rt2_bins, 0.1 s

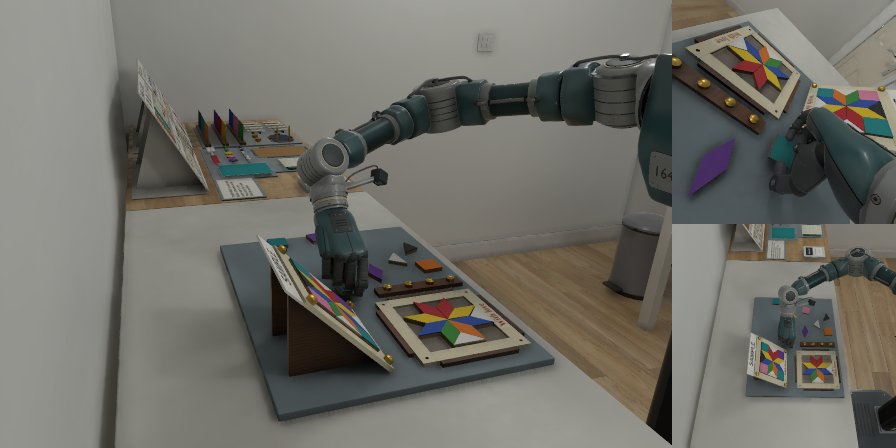R 531 -212 840, 1 -1 -100, -2 100 -1, 20, tips 17 22 106, 17 70 107, 7 44 72, -10 40 63, -21 40 57. Base. Camera 831 564 1287, -31 -88 -37, -94 33 2

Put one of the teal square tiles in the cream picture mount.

0 122 136 136 128 128 128 242 128 128 128 128 128 128 128 128 127 128 128 127 129 129 127 128 128 128
